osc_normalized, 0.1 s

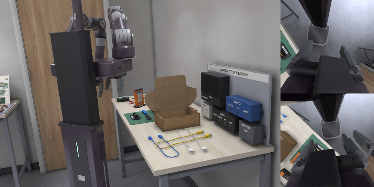R 181 -23 223, -47 -3 -88, -4 100 -1, 94. L 168 140 174, -48 -2 -88, -4 100 0, 94. Base. Camera -1160 -896 540, 87 44 -22, 44 -90 -7

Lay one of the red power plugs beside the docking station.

[-0.002, -0.004, 0.000, 0.000, 0.000, 0.000, -1.00, -0.002, -0.004, 0.001, 0.000, 0.000, 0.000, -1.00, 0.009, 0.014, -0.007]
